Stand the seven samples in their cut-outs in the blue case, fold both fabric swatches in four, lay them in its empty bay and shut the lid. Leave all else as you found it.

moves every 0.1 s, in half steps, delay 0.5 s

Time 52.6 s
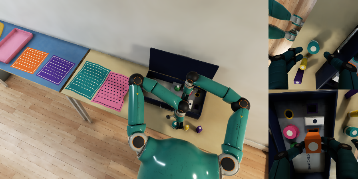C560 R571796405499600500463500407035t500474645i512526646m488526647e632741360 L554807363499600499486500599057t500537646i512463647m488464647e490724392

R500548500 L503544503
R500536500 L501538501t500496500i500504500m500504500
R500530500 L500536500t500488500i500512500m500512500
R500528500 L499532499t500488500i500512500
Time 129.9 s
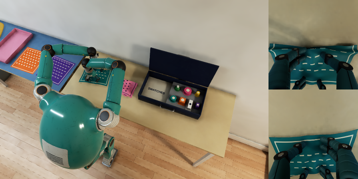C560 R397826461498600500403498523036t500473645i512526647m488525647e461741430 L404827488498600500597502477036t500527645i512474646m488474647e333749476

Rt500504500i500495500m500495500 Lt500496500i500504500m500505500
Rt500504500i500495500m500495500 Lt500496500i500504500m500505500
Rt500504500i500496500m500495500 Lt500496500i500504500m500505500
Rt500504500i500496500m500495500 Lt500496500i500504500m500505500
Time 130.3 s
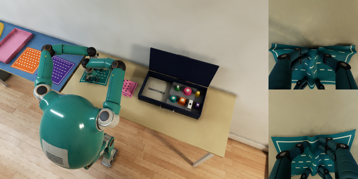C560 R397826461498600500403498523025t500478645i512521646m488520647e461741430 L404827488498600500597502477026t500523645i512479646m488479647e333749476

Rt500504500i500496500m500495500 Lt500496500i500504500m500505500
Rt500504500i500495500m500495500 Li500504500m500505500
Rt500504500i500495500m500494500 Lt500496500i500504500m500505500
Rt500500501i500495500m500494500 Li500505500m500505500
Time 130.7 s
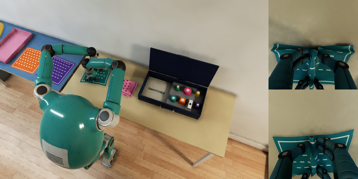C560 R397826461498600500403498523014t500483645i512515646m488514647e461741430 L404827488498600500597502477015t500518645i512485646m488485646e333749476

Ri500494500m500493499 Lt500496500i500505500m500505500
Rt500500499i500493499m500492498 Lt500495500i500505500m500505500
Ri500492499m500492498 Lt500499500i500506500m500506500
Rt500507498i500495498m500494498 Lt500500499i500506499m500506499
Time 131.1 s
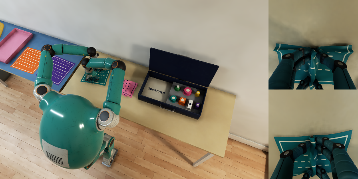C560 R397826461498600500403498523009t500485646i512513647m488510647e461741430 L404827488498600500597502477008t500515645i512488647m488490647e333749476

Rt500515494i500490495m500490495 Lt500500499i500507499m500507499
Rt500523490i500485492m500485492 Li500506499
Rt500523489i500483491m500484491 Lt500499500i500506500
Rt500519491i500485493m500485492 Lt500494498i500504498m500505498
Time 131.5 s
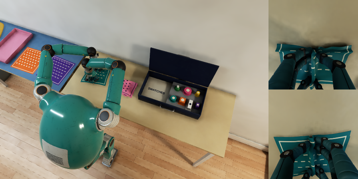C560 R397825461498600500403498523008t500483646i512510648m488506648e461741430 L404827488498600500597502477004t500513646i512491647m488493648e333749476

Lt500485494i500509495m500511494
R500500497 L500502500t500477490i500515492m500517491
R501474496499500499500 L500476497t500477489i500515492m500517491
R501446493 L500446494499498499500
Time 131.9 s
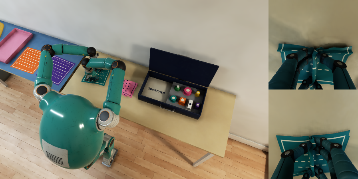C560 R397826461498600500403498523000t500489644i512506645m488503646e461741430 L403827488498600500597502477002t500516646i512496647m488497647e333749476

R504438484500494497500 L500436489500494497500
R508448477500488497500 L497446483500488497500
R514460477499478499500 L494458483500478497500e487470493
R518468478499468499500 L488466483500468500500
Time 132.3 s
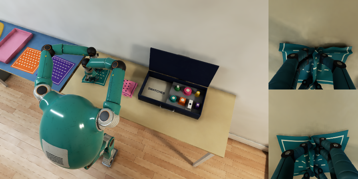C560 R397824461498600500403498523000t500489644i512505645m488503646e461740430 L403825487498600500597502477000t500514646i512497646m488499646e333748476

R521474476499462499500 L487470479500462500500
R522476471499462499500 L485474475499460501500
R522476471500464500500 L488474472500462500500
R524478473500462500500 L489476468500462500500
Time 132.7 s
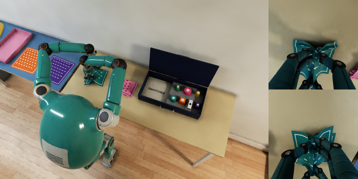C560 R399813458500600500401500517000t500489644i512505645m488503646e463734428 L403815484500600500599500483000t500514646i512497646m488499646e330744475

R524480473499462499500 L488476466500460500500
R524480473499464499500 L488476466500460500500
R522478474500464500500 L488478463500462500500
R522478474500462500500 L488478461499462501500
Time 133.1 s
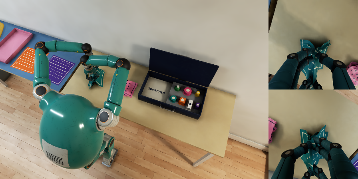C560 R404806452500600500401500486000t500490644i512505645m488503646e471730424 L400808479500600500599500514000t500514646i512498646m488499646e326738473

R521480476499462499500 L489476459499460501500e493476490
R519480477499464499500 L491476461500460500500e494474489
R521478478499464499500 L491478458500462500500e494474489
R519478480499462499500 L491478458499462501500
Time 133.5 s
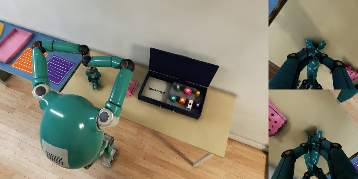C560 R409802446500600501409500458000t500490644i512505645m488503646e478728421 L398803471500600500591500541000t500514645i512498646m488499646e323734471

R519478480500462500500 L492476456499460501500
R518480481500464500500 L493478455500460500500
R515482484499464499500 L495480456500462500500
R515488490499464499500 L494486461500464500500
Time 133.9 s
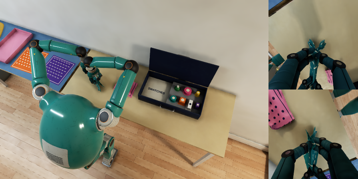C560 R413797441500600500425500434000t500490644i512505645m488503646e483727417 L396798462500600500576500565000t500514645i512498646m488499646e322729469

R514498494500468500500 L497496469499468501500
R514512500500476500500 L502510480499474501500
R516536515500488500500 L509536503500484500500
R518560534497496500500 L512560528499494501500
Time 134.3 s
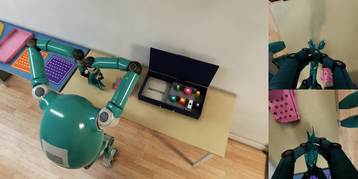C560 R417793437500600500443500418000t500490644i512505645m488503646e487726415 L395794453500600500557500582000t500513645i512498646m488499646e322726468

R524568556493500502500e505546515 L521568556492498503500e523538519
R530566576487500504500e502552518 L528566577486500506500
R536564584482500507500e495558520 L533564584482500507500
R536562584479502507500 L533562584480500509500
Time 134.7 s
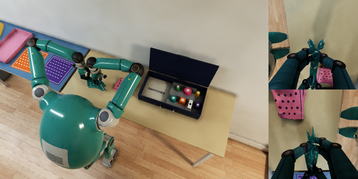C560 R420794436500600500462500407000t500490644i512505645m488503646e490728414 L395795448500600500539500592000t500513645i512498646m488499646e323724467

R531558577482502507500 L528556577482500507500
R527550567482500507500 L524550567483500506500
R524542556486500506500 L521542556486500506500
R518534545490502504500 L515534545489500506500i500514493
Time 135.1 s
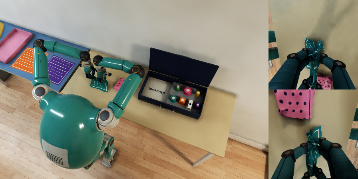C560 R425808449497600493463492407000t500490644i512505645m488503646e491737417 L400809460497600492538509592000t500513645i512498646m488499646e329731471

R510522527494502503500t500511495i500494497m500493496 L509520525t500486493i500506496m500507495
R503512508t500497499i500508500m500508499 L502510510t500500498i500491499m500490499
Rt500487501i500517501m500518500 L499504501500498500500t500510500i500481501m500480500
R500502500t500485502i500518502m500520501 Lt500512501i500480501m500478501
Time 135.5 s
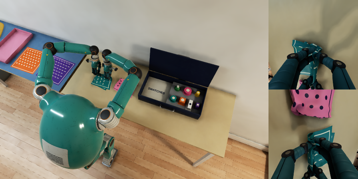C560 R431819465491597477464476410000t500490644i512505645m488503646e487750422 L406821475491597478537524590000t500513645i512498646m488499646e339743475

Rt500487502i500514501 L500502500500500500500t500512501i500483501m500482501
R500496500501500499500t500496501i500504501m500506501 L500498500501500499500t500503501i500495501m500494501
R499476499507500496500t500492500i500508500m500509500 L500478500508500497500t500507500i500492500m500492500
R499454499514500494500t500491500i500509500m500509500 L501454499515500495500t500509500i500491500m500491500
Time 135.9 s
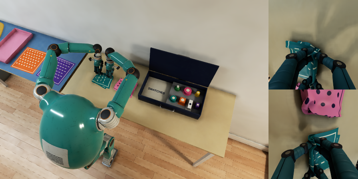C560 R433823469489596474464472411001t500489644i512508645m488506645e483755425 L408824479489596474537528589001t500513644i512494645m488496645e344748476

R500436500521500493500 L501436499520500491500
R503430503522500491500 L501428501521500490500
R503438508514500494500 L503436508514500494500i500498500
R504454513 L504454513
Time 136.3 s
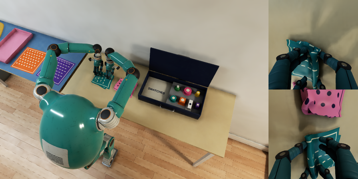C560 R433821469490597476464474410031t500475646i512524647m488524647e483753424 L408823480490597476536526590031t500524646i512476647m488477647e343747476

R504476510500500500500 L504478510e504484496
hold
L500500500
hold
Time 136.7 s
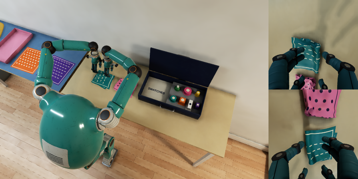C560 R433809470495599490463489408047t500467646i512532647m488531647e486745422 L408810480496599489537512592048t500533645i512468647m488468646e339739474

hold
hold
R500522500 L500522497
R501548499500498500500 L501546496500498500500
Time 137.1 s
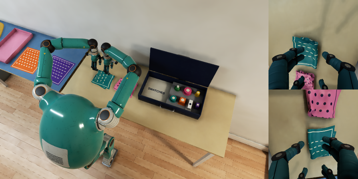C560 R434804471496599490463489408048t500467646i512532647m488532647e486741421 L409806482496599490537511592048t500533645i512468647m488468646e339735473

R504564496500496500500 L503564494500496500500
R504562499500496500500 L503564494500496500500
R503552497 L503554494
R501540499500498500500 L503540497
R500534500 L500532500
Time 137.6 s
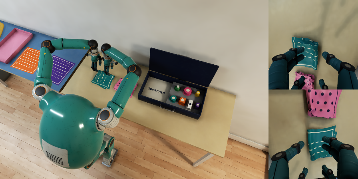C560 R434808471496599490463489408048t500467646i512532647m488532647e486742421 L409809481496599489537511592048t500533645i512468647m488468646e339736474

R500530500t500504500i500496500m500496500 L499530499t500496500i500504500m500504500
R500522500t500505500i500495500m500495500 L499522499t500495500i500505500m500505500
R500512500t500505500i500495500m500495500 L500510500
Rt500505500i500495500m500495500 L500506500t500495500i500505500m500505500
